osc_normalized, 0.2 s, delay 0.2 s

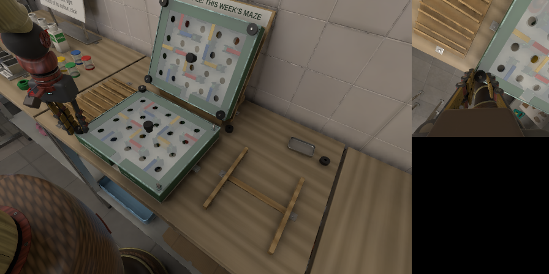R 306 303 945, -1 0 -100, 63 -78 0, 29. Base. Camera 220 -294 1453, 51 41 -76, 67 -74 5

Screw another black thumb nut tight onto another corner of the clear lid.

[0.003, 0.000, -0.001, -0.006, -0.008, -0.112, 1.00, 0.000, 0.000, 0.000]
